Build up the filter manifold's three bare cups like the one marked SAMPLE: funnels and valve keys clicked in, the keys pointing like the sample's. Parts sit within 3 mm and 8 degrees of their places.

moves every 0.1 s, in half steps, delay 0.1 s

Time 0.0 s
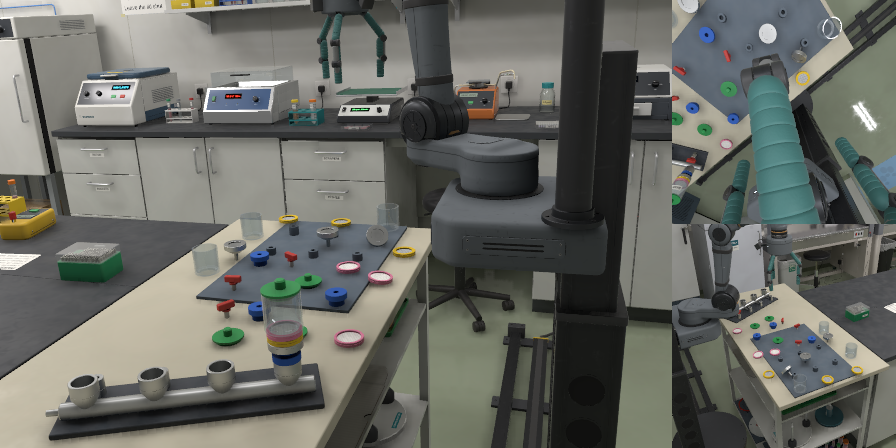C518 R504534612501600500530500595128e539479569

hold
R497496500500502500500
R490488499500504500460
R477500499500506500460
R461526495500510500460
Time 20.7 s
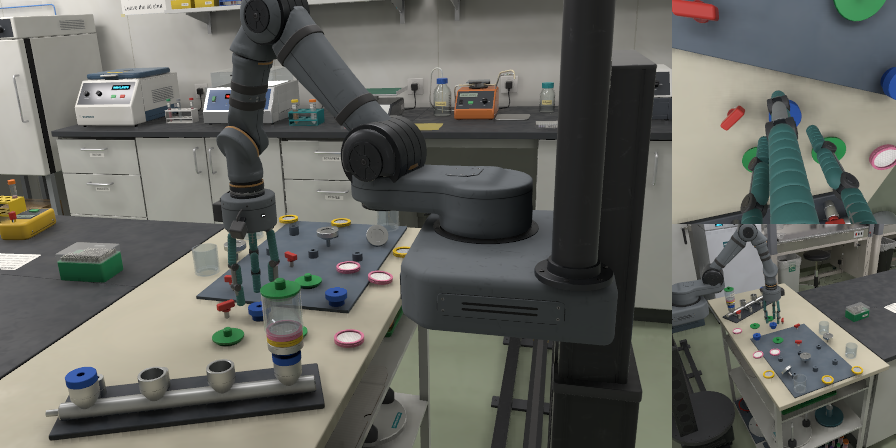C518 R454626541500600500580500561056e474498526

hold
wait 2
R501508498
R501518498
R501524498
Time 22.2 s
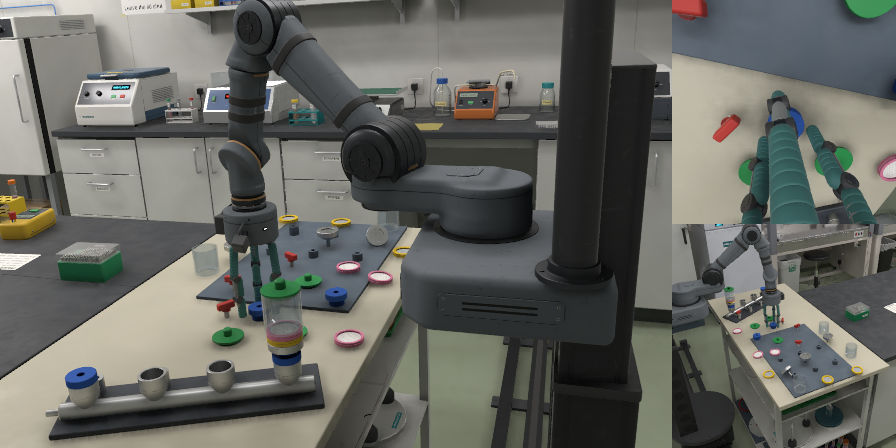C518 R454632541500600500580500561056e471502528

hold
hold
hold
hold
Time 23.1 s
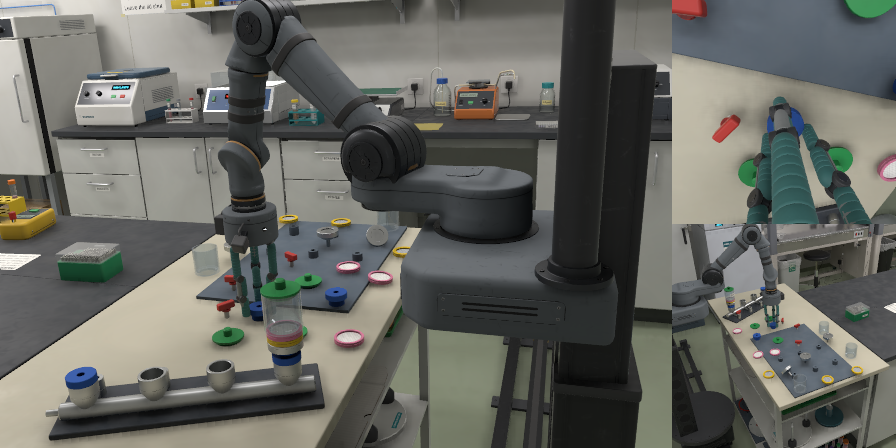C518 R454632541500600500580500560041e471502528

R495464485
R490462472
R489470470
R491484476
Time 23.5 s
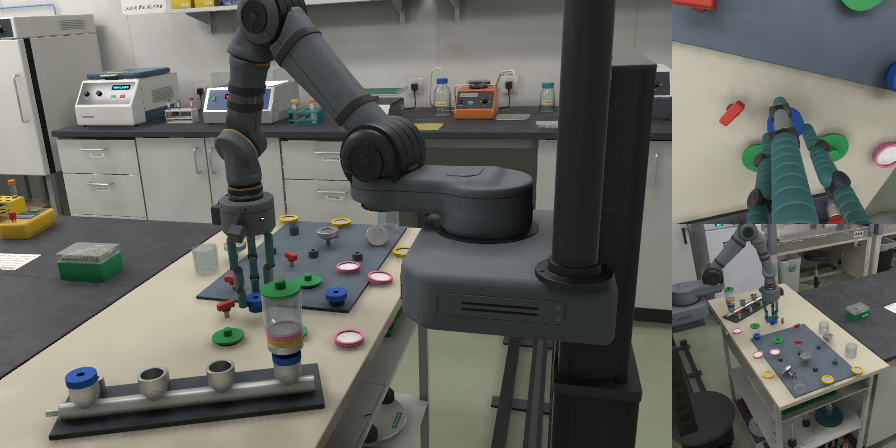C518 R453625538500600500580500560041e474498524

R495494488
hold
hold
hold
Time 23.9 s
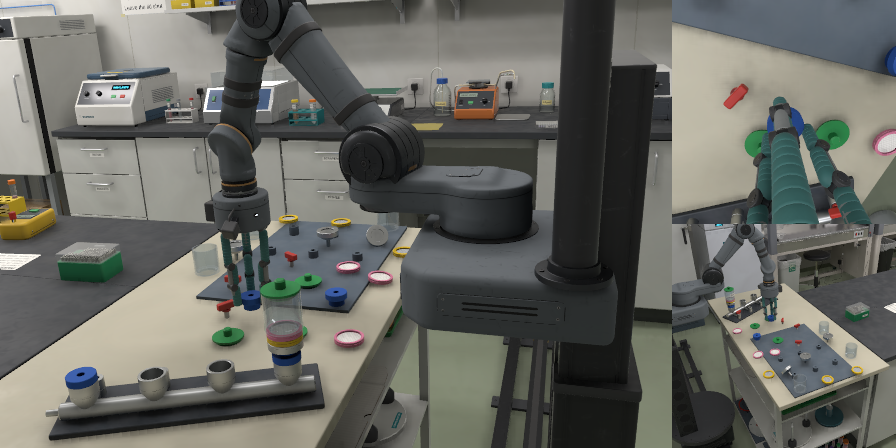C518 R452623535500600500580500561041e474496520

hold
R498486496
R495472485502500501500
R484464457504500501500
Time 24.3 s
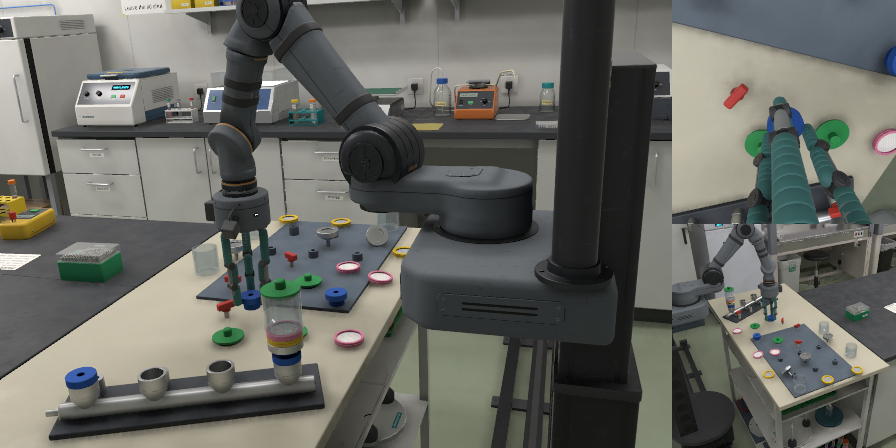C518 R452622535500600500580500560041e474495520

R474464427506500500500
R466466409506500500500
R462470400506500500500
R462472398506500500500
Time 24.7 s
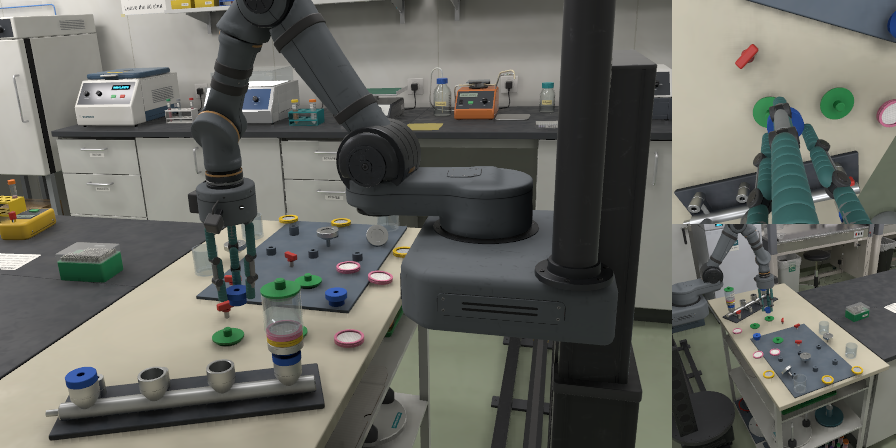C518 R447614521499600504580498560041e476490506

R462474398507500501500
R463478396507500501500
R462478395
R462480395504500501500
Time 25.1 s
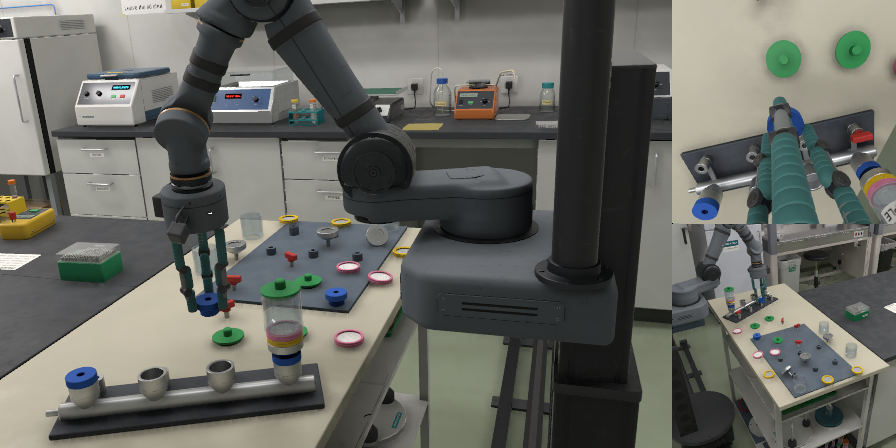C518 R438609499499600509580495560041e475489487

R462482398506500502500
R464486402506498502500
R467492407506498500500
R472500422504500501500
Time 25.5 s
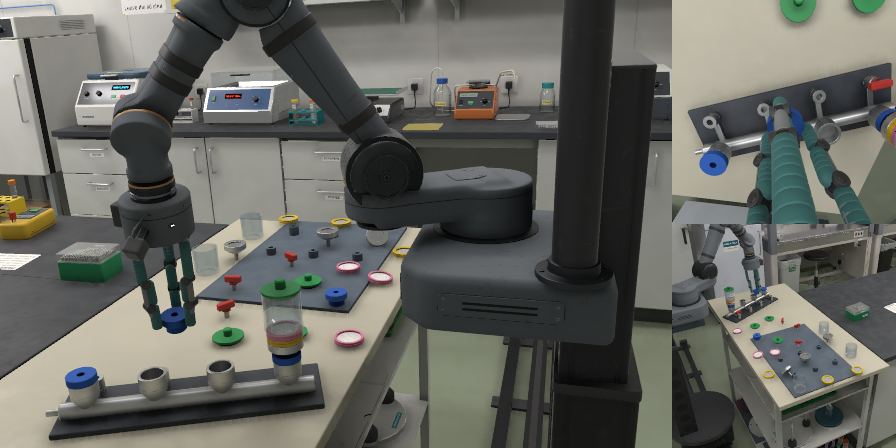C518 R430605477498599514580493560041e473490471

R476510436503500503500
R485522460502500501500
R492530482502500501500
R495526496
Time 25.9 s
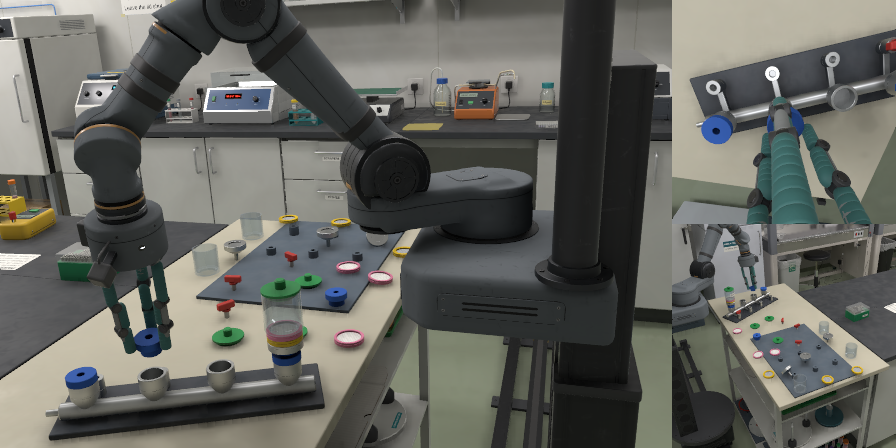C518 R425607463498598517580491559041e469495461

R499516502
R500508503
hold
hold
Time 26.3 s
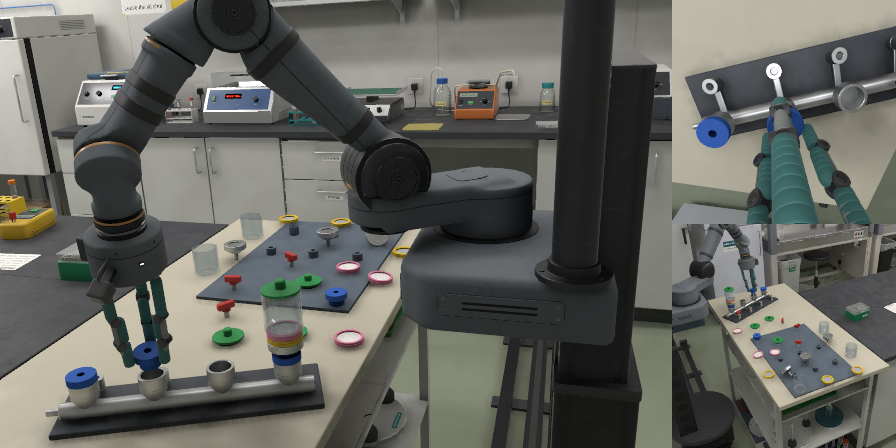C518 R424611463498598517580491560041e467497460

hold
R500508500501500498500
R500516500
R500518500503500500500
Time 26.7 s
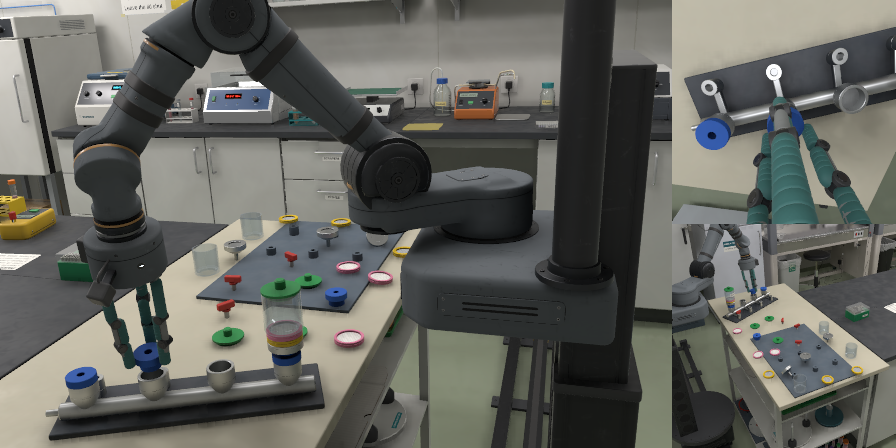C518 R424612463498598518580491559041e467497460

R500514500
R501508496
R502504494
R501504496497500500500
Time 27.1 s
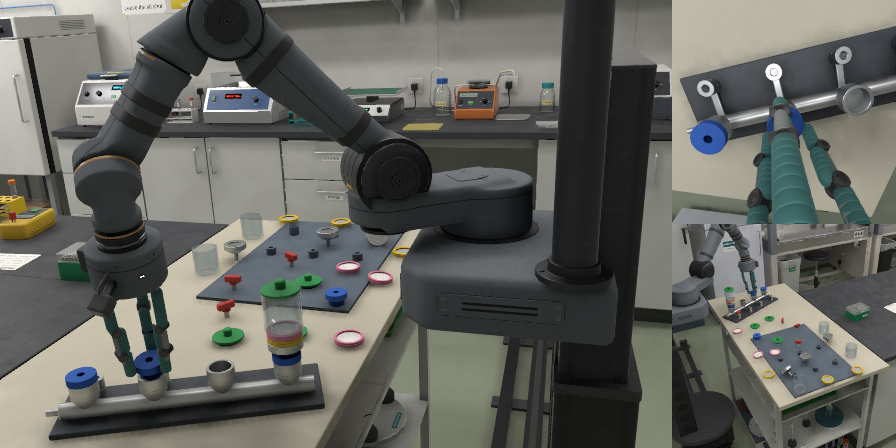C518 R424615463498598519580490559041e465499458

R500504500494500500500
R499504504487500497500
R499504507481500497500
R499504507479500497500
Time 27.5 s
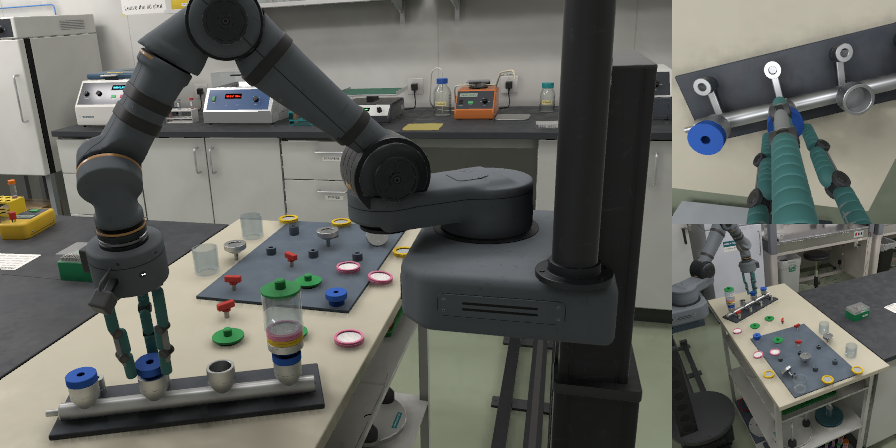C518 R424616463499599511580494560041e464499463

R499500507480500498500
hold
R499500502
hold
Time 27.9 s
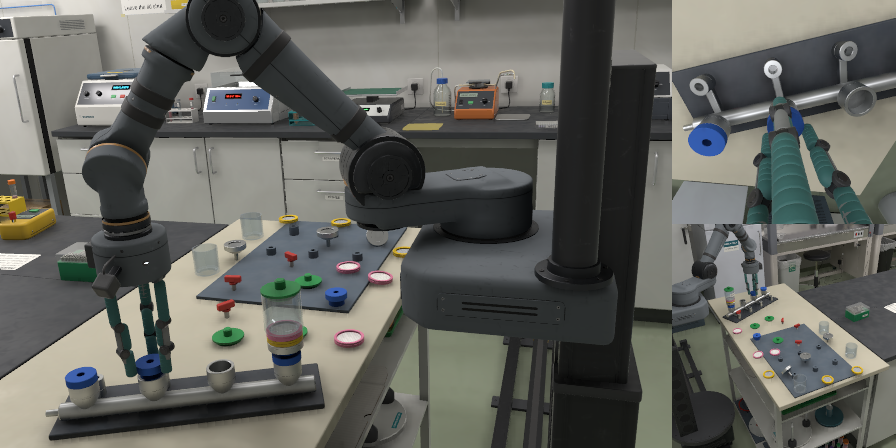C518 R424616464500600501580499560041e464498468

hold
R500506500
R500512500
R501512498
